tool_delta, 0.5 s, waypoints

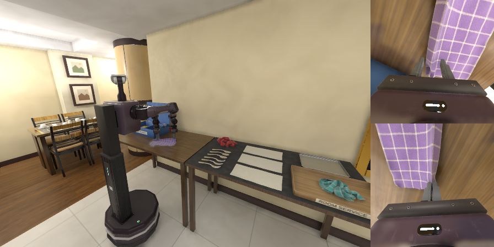R -150 605 1571, -5 100 0, 11 0 99, 2. L -351 623 1615, 5 100 -1, -11 0 -99, 42. Base. Camera 656, -1 26 96, 100 3 0

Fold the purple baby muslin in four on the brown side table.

R500500500500500500498 L501500512500501500500 B500500500
